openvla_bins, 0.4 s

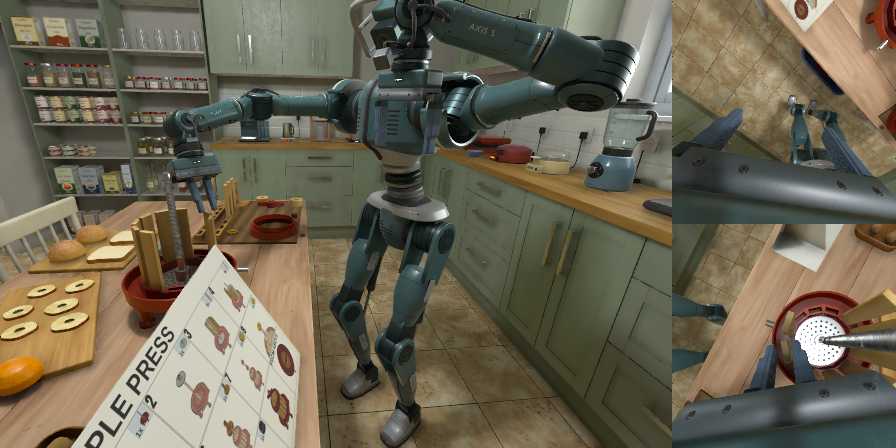R -320 -44 804, 30 95 4, -70 25 -67, 22. L 125 -151 602, -2 93 36, -58 -30 76, 110. Base. Camera 490, 2 -93 -35

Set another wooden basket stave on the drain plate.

107 91 184 130 66 105 50 128 128 128 128 128 128 255 128 128 128
